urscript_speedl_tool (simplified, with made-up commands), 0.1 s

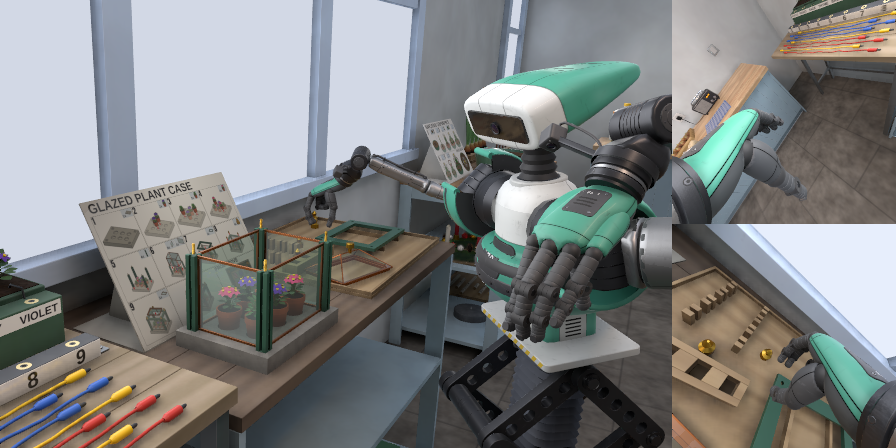R -22 459 1702, -1 100 0, -90 -1 43, 38, tips 15 20 125, 24 74 125, 6 73 125, -10 40 66, -21 39 59. L 239 248 600, 0 100 -1, 81 0 58, 96, tips 15 12 123, 21 -106 124, 4 -106 125, -13 -107 122, -28 -104 102. Base. Camera 550, 1 26 96, 100 -5 0

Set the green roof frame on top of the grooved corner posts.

right: speedl(in_tool([-0.224, 0.030, 0.058, 0.00, 0.00, 0.00]), a=5)
right: rq_move(154)
right: set_thumb([0.000, 0.000, 0.000])
right: set_index([0.000, 0.000, 0.000])
right: set_middle([0.000, 0.000, 0.000])
right: set_ring([0.000, 0.000, 0.000])
right: set_little([0.000, 0.000, 0.000])
left: speedl(in_tool([0.000, 0.000, 0.000, 0.00, 0.00, 0.00]), a=5)
left: rq_move(0)
left: set_thumb([0.000, 0.000, 0.000])
left: set_index([0.000, 0.000, 0.000])
left: set_middle([0.000, 0.000, 0.000])
left: set_ring([0.000, 0.000, 0.000])
left: set_little([0.000, 0.000, 0.000])
set_base([0.000, 0.000, 0.00])
